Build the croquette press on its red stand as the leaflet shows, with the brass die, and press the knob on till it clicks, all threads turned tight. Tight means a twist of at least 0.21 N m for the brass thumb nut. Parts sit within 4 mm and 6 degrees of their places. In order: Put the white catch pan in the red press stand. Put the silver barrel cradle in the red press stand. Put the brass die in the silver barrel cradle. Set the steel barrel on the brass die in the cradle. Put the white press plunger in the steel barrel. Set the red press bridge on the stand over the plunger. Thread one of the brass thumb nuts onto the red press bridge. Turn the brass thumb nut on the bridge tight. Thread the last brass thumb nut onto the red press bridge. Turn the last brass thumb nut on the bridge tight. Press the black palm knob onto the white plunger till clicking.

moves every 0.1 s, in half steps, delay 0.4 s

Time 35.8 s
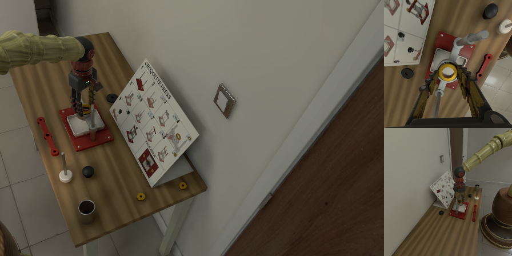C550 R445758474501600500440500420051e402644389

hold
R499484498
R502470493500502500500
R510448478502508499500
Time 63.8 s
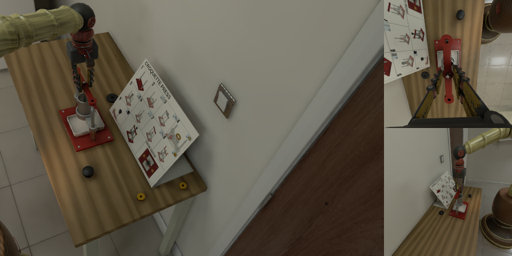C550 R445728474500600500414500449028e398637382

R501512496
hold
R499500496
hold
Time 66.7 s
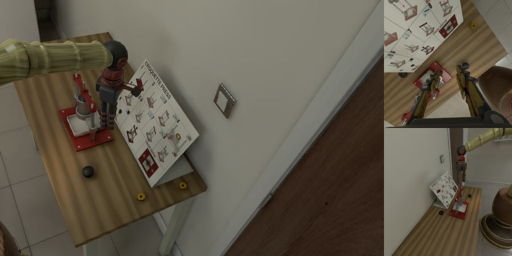C550 R475732438499600500487500401047e406633366

R553564432
R554562434
R554560434
R552558434
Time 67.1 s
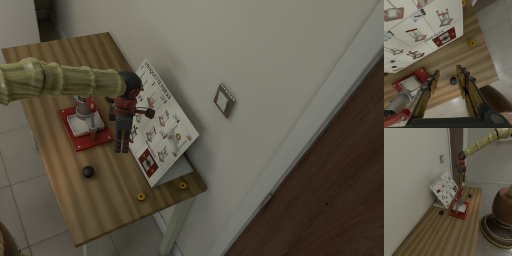C550 R487745424499600500509500400047e412635363

R548554440
R538552449
R529544461
R521538474
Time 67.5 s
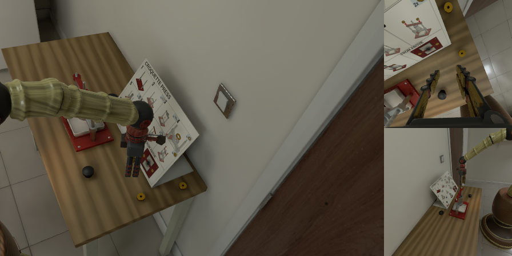C550 R499759410499600500509500400047e421640361

R511528484
R504520492
R499510496
hold
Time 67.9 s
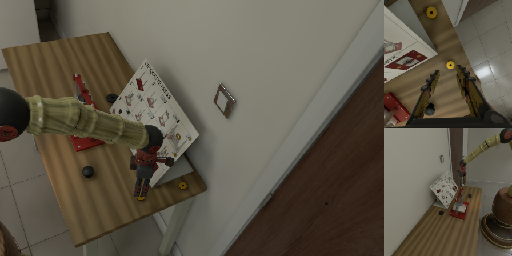C550 R507771399499600500509500400047e429644360

hold
hold
hold
hold
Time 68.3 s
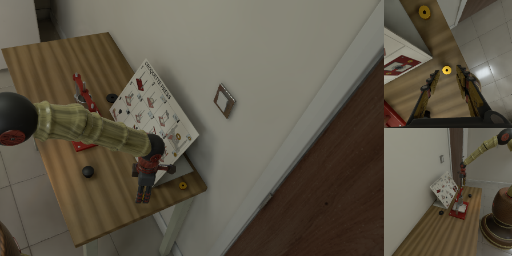C550 R509776397499600500509500400047e431647360

R498496501
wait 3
R496508501
R495522504
R495530504
R498530501500500500475
R497524499
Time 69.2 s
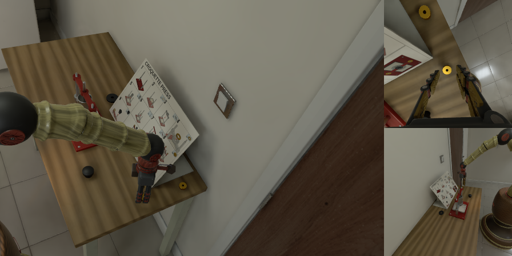C550 R509776397500600500509500400047e431646360

R497516499
R497506499
hold
hold
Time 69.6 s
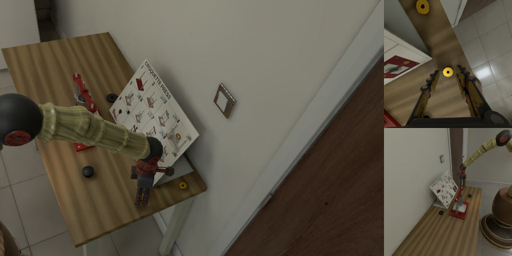C550 R509782398500600500509500400047e433649361

hold
hold
R500484500
R498472501
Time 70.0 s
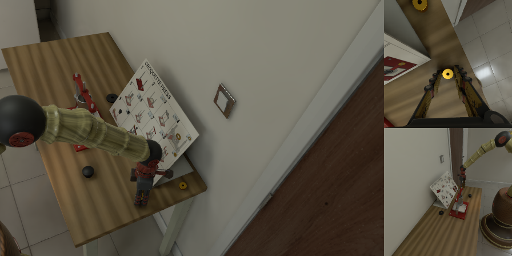C550 R509785398500600500509500400031e434650362

R492452507499500498490
R482440515
R470426529500500500500
R459420541501498502500
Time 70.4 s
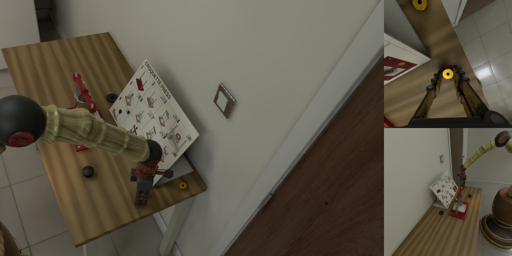C550 R509784398499600500509500400028e434650362

R453418549501492502500
R450420552500486500500
R451420554500482500500
R450422552501478502500
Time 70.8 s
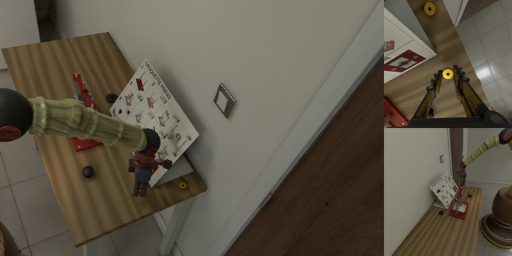C550 R505773401500600500509500400028e428644361

R450422552501478502500
R450420552501478502500
R449420551501478502500
R451420550501478502500
